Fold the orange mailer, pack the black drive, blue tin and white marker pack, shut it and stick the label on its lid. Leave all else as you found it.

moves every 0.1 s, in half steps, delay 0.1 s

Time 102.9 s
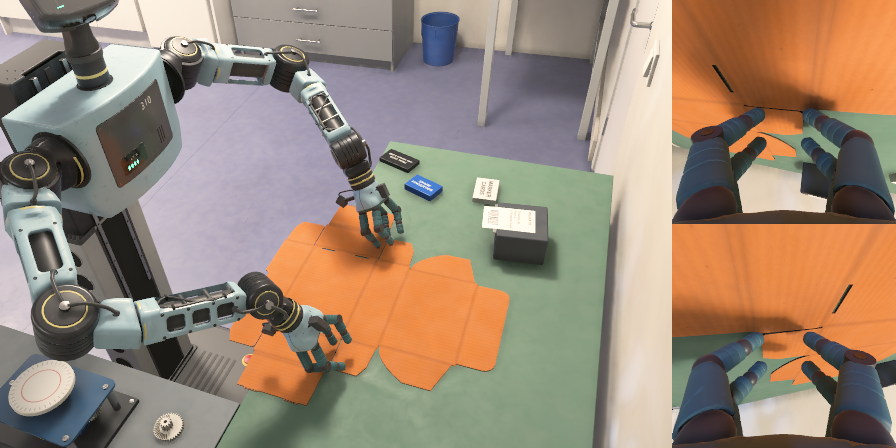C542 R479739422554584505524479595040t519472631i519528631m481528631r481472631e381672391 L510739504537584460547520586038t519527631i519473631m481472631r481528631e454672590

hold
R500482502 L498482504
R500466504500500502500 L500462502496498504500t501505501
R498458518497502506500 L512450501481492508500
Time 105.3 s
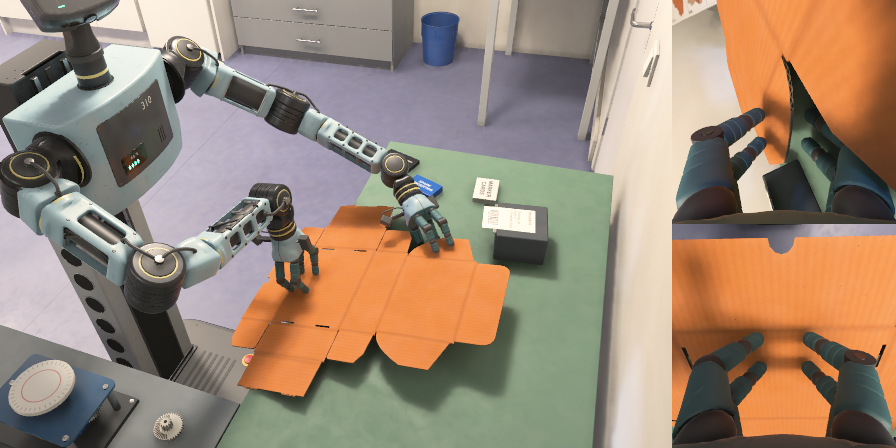C542 R461743476520598492537500593039t519472631i519527631m481528631r481472631e407678418 L538736486540541418494590543040t519528631i519472631m481472631r481528631e452689567

R515460492486500464500 L484496476498502496500
R528466487476500443500i500501500 L491494491497504494500
R536478484470500424500 L494492499497504494500
R538490484467500416500i500499500 L494492501497506494500
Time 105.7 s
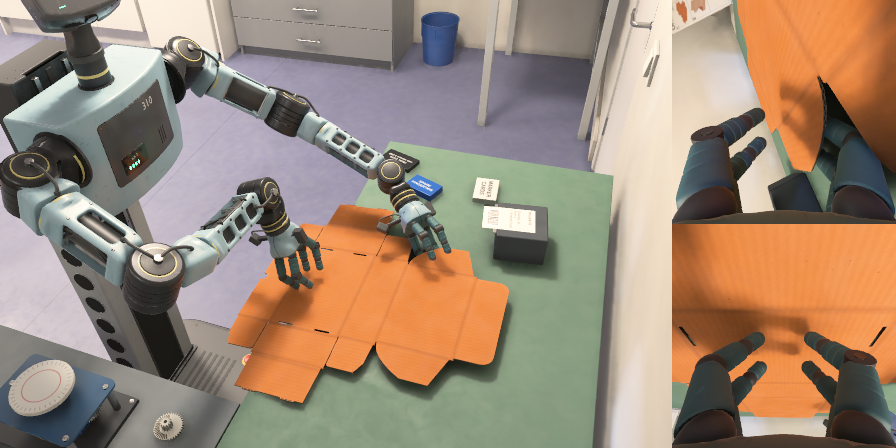C542 R463739475536592486537500593040t519472632i519529632m481528631r481472631e407676416 L536736481540540417496591542040t519528631i519472631m481472631r481529631e452690566

R534498487470498418500i500499500 L494492501497506494500r500499500
R523510494477498435500e504520523 L494488501495508489500
R510522499485498456500 L492482503494512483500
R504526500491498475500 L481464508487524466500
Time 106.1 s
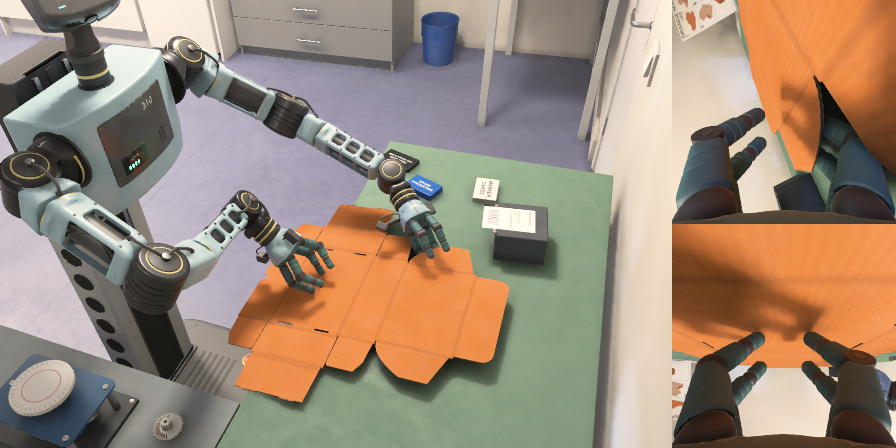C542 R470738472572564471537500593039t519473632i519528631m481528631r481472631e407678418 L535735481538536415502592540040t519528631i519472631m481472631r481529631e451691566

R500524500496500485500 L468448513485536448500
R500520498t500500499 L458432518487548430500
Ri500501500 L447428523493556419500
R500518496 L441430526501562412500t500497499r500498500e501492526
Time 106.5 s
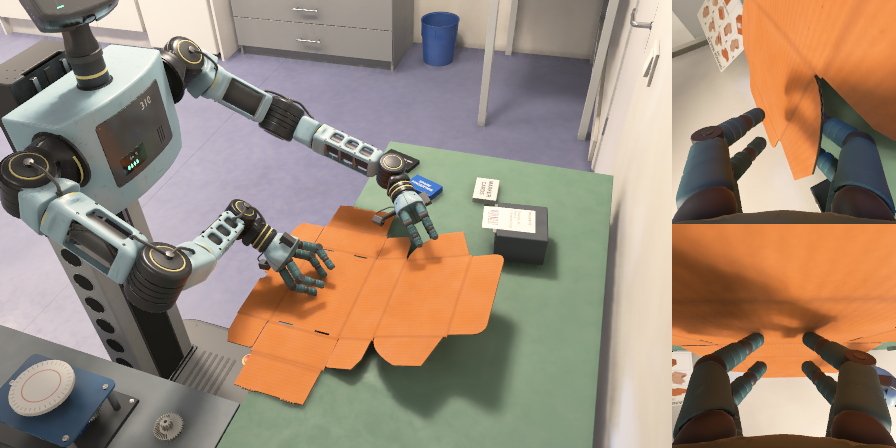C542 R471739472577556470537499593039t518471631i519527631m481528631r481472631e408681421 L530726483528521406534589531042t519530632i519472631m481472631r481529631e449694567

Rt501501500 L437436529508564410500e509482533
Ri500502501 L428442533514564409500
Rt502501500 L418448537520560410500t500497500
Ri500503501 L399456544524554408500t499497500
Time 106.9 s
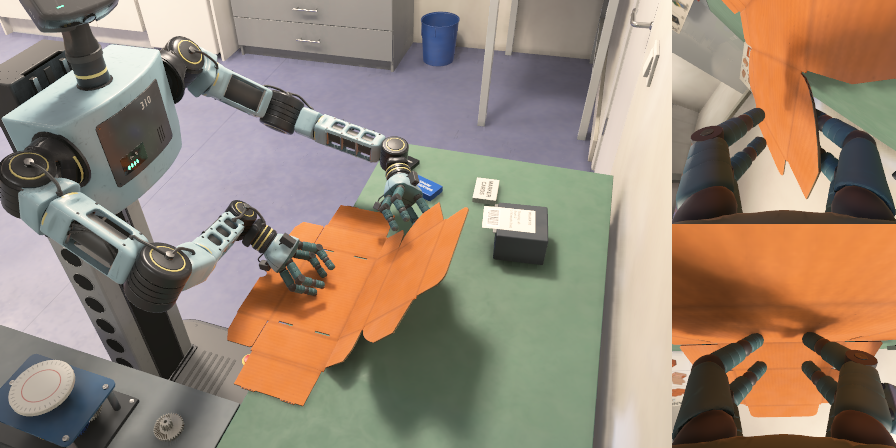C542 R471739472578555470537499593039t518471631i519527630m481528631r481472631e407681421 L519716488505517402579559514041t519529631i519472631m481472631r481529631e449693572

L380466552528546408500
Rt502501501i500503502 L363484556530540409500t500496499e443474637
L353504561532536411500
Rt502501501i500503502 L351530561531536417500r500501500
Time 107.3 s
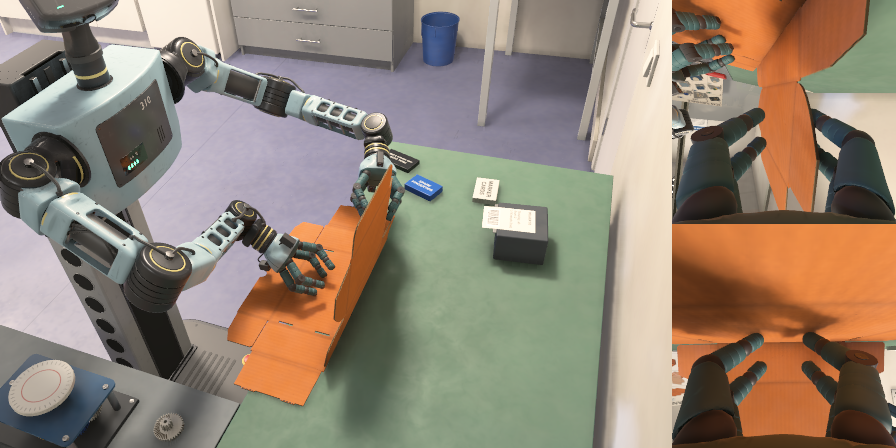C542 R471739472578555470537499593039t518471631i519527630m481528631r481472631e407681421 L501712496495533406599511498040t518529631i519472631m481472631r481527631e443691589

Ri500504502 L361548556530536427500r500501500
L401544540521528450500
Rt503502500 L443528522513518473500
hold
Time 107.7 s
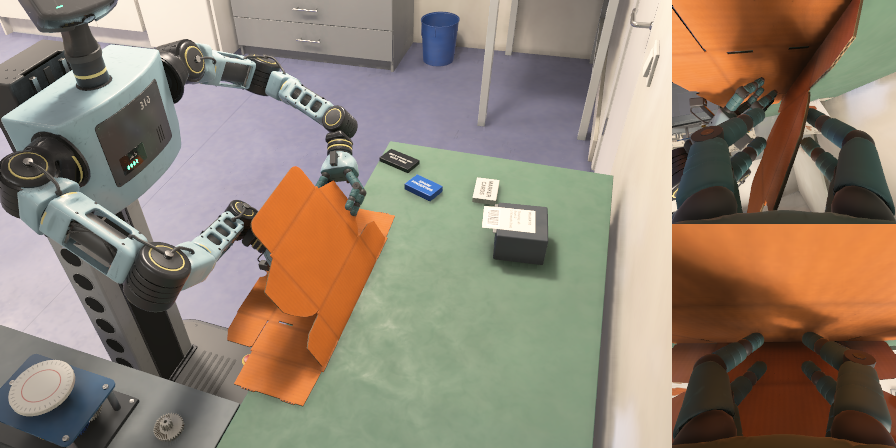C542 R471739472578555470537499593039t518471631i519527631m481528631r481472631e407681421 L482718505495549413595475481039t519528631i519472631m481472631r481528631e433684607

Ri500505501
hold
hold
L524482482494494515500
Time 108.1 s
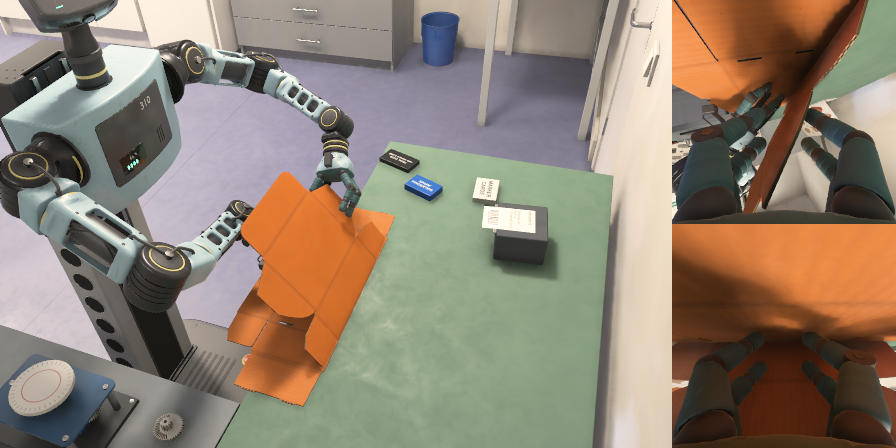C542 R471739472578555470536500593039t518472631i519527631m481528631r481472631e408681421 L480719506494550414594473478039t519528631i519472631m481472631r481528631e432683609

L552466467487488529500t500498500
Ri500505502 L578458462484482540500
R500516496502500502500 L592462470483480544500
L593472492483482544500t500500501
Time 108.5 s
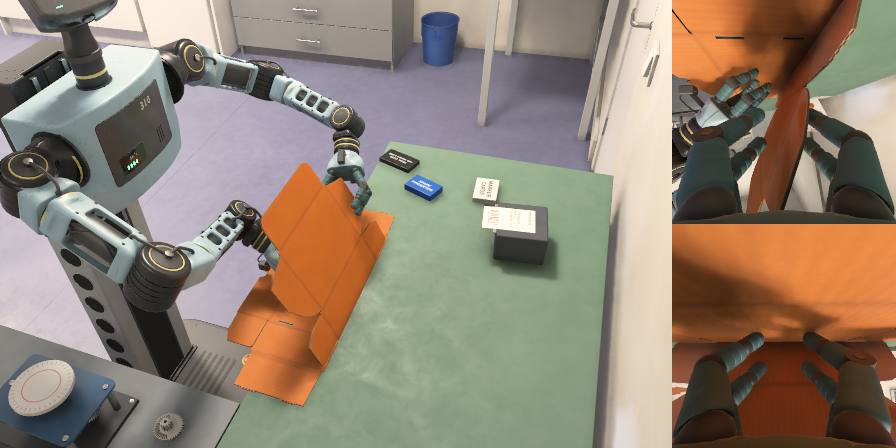C542 R471739472578555470536500593039t518472631i519527631m481528631r481472631e408681421 L488714502493544410598486485038t519526631i519472631m481472631r481528631e435686604

Ri500506502 L589482515486484539500
Ri500506501 L581490549489488529500t500501500
L570496576496492518500
L542500593518496500500e505464527
